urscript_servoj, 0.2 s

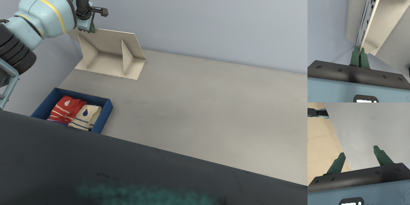R joints 101 62 -60 112 -82 115 -40, 409 -340 371, 1 0 -100, 100 1 1, 81. L joints 97 37 -73 44 58 -67 104, 722 476 253, 48 25 -84, -87 -1 -50, 3. Torso joints 485. Base. Head 14 55. Camera 126 17 616, 56 14 -82, 24 -97 0
servoj([1.7559, 1.0890, -1.0473, 1.9503, -1.4398, 2.0005, -0.7003]) # right
rq_move(68) # right
servoj([1.6962, 0.6372, -1.2762, 0.7661, 1.0086, -1.1608, 1.8116]) # left
rq_move(249) # left
set_torso([0.485])
set_base([0.000, 0.000, 0.0000])
set_head([0.2457, 0.9614])

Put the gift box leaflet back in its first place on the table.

servoj([1.7555, 1.0908, -1.0470, 1.9516, -1.4393, 1.9999, -0.7008]) # right
servoj([1.7060, 0.6411, -1.2718, 0.7777, 1.0105, -1.1794, 1.8146]) # left
rq_move(255) # left
